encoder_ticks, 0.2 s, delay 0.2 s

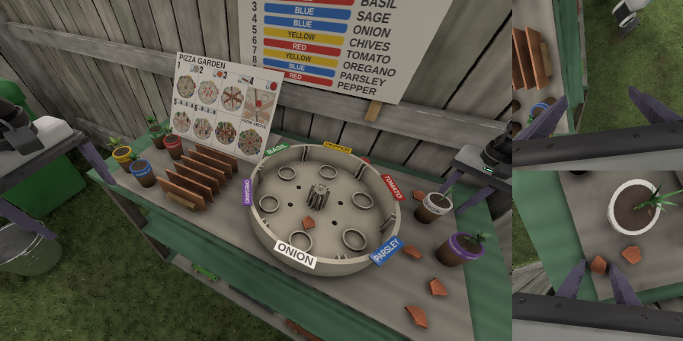R joints 96 69 -120 62 -76 70 -134, 454 -595 24, 0 0 -100, 83 55 0, 50. L joints 125 62 -124 108 -76 83 -76, 428 327 170, 0 0 -100, -90 44 0, 128. Torso joints 374. Base. Head -5 46. Camera 150 -7 524, 69 -6 -72, -9 -100 0
3142,2834,682,2752,1183,2840,526,50,3471,2752,633,3280,1186,2988,1188,128,374,0,0,2048,1990,2572

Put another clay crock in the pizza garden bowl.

3142,2835,683,2753,1182,2840,527,10,3471,2752,633,3280,1186,2988,1188,128,373,0,0,2048,1990,2572
